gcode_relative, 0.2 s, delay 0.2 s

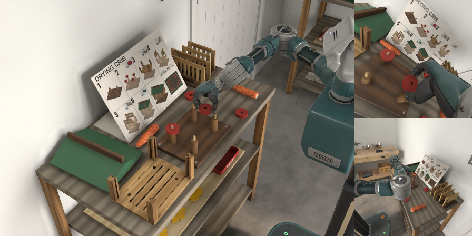R 512 35 965, 0 0 -100, 100 1 0, 46, tips 15 16 124, 23 76 125, 6 78 125, -10 42 57, -21 41 52. Base. Camera -125 1113 2063, 43 -60 -68, -82 -57 -2

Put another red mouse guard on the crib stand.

G91 G1 X-7.8 Y37.2 Z-3.7 A0.0 B0.0 C0.0 S30.8
